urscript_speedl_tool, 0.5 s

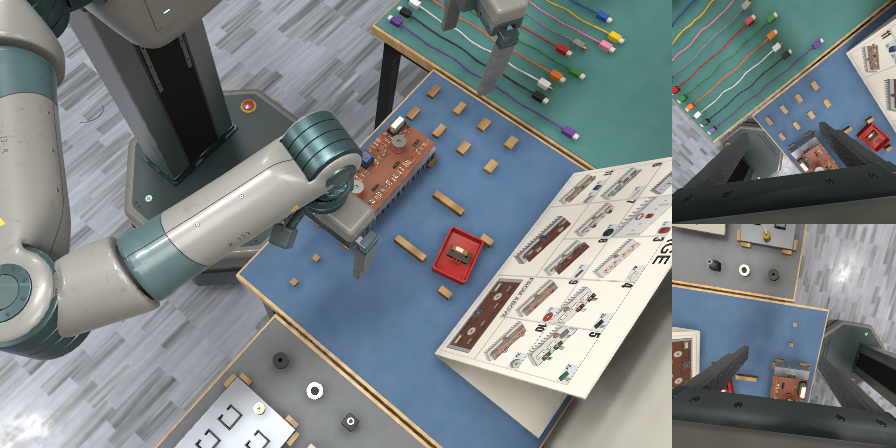R -14 802 319, 0 100 0, -77 0 64, 128. L 217 757 628, 0 100 0, 35 0 -94, 128. Base. Camera 920, 0 92 40, 100 0 0

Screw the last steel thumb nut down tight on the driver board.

halt
